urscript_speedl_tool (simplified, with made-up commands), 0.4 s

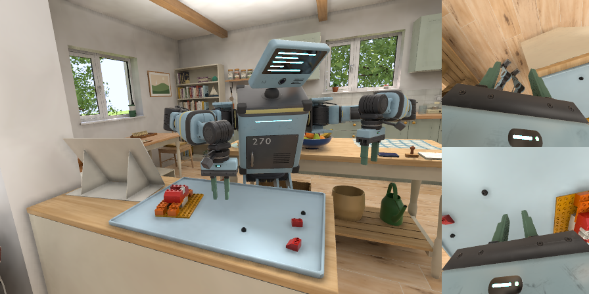R -15 307 694, 0 100 0, -98 0 17, 27. L 550 255 837, 1 100 -1, -86 1 -52, 60. Base. Camera 407, -1 21 98, 100 5 0

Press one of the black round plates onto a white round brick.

right: speedl(in_tool([0.103, -0.159, 0.106, 0.00, -0.02, -0.02]), a=5)
right: rq_move(192)
left: speedl(in_tool([0.000, 0.000, 0.000, 0.00, 0.00, 0.00]), a=5)
left: rq_move(117)
set_base([0.000, 0.000, 0.000])
